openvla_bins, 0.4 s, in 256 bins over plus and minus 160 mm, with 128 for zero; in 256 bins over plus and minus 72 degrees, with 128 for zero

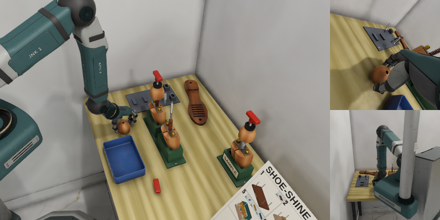R -179 68 1213, -4 72 69, 72 -46 52, 62, tips 15 8 125, 22 85 125, 4 85 125. Base. Camera 1687, 4 -72 -69

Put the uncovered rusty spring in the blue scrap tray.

129 110 111 128 128 128 164 128 128 128 128 128 128 128 128 128 128 128 128
